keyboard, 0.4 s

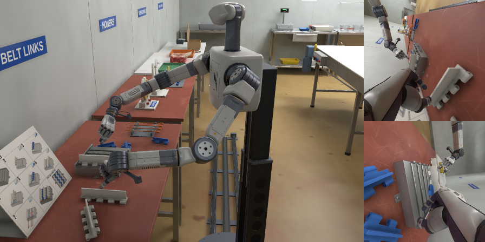R -426 773 1719, -55 81 -21, 33 -2 -94, 9, tips 15 29 124, 15 64 125, 7 43 74, -10 40 66, -22 39 60. L -324 770 1279, -61 79 8, -12 0 -99, 9, tips 15 -29 124, 15 -64 125, 7 -43 74, -10 -40 66, -21 -39 59. Base. Camera 848, 0 36 93, 100 0 0

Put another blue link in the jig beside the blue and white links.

R> d6 f6 w59 q10 j1
